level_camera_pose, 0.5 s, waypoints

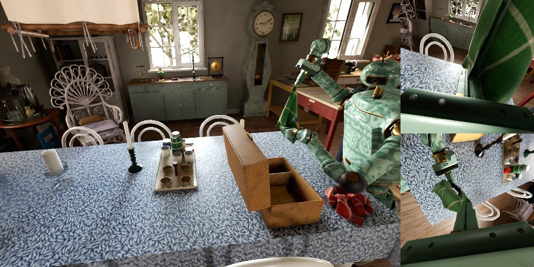R 553 238 1100, -43 90 -4, -90 -43 -10, 1. L 508 515 1086, -23 17 96, 97 0 24, 2. Base. Camera 683, -1 44 90, 100 3 0
R638560525457590496410457490001 L627629522477517596597500524002 B500500500

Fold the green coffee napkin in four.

R639561530459591496409459491000 L630626514477534591597503524002
